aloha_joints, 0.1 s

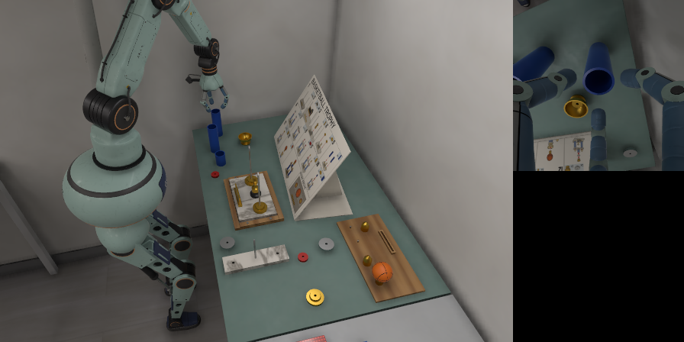R joints -45 31 112 -9 33 12, 311 329 149, 0 0 -100, 76 65 0, 52, tips 0 -34 147, 29 17 147, -29 17 147. Torso joints 291. Base. Camera 213 -1072 1010, 14 74 -66, 97 -22 -4
[-0.787, 0.538, 1.948, -0.156, 0.579, 0.204, 0.37, 0.000, -0.034, 0.147, 0.029, 0.017, 0.147, -0.029, 0.017, 0.147, 0.291, 0.000, 0.000, 0.000]

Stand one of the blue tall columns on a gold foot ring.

[-0.777, 0.583, 1.954, -0.161, 0.522, 0.203, 0.37, 0.000, -0.034, 0.147, 0.030, 0.017, 0.147, -0.030, 0.017, 0.147, 0.291, 0.000, 0.000, 0.000]
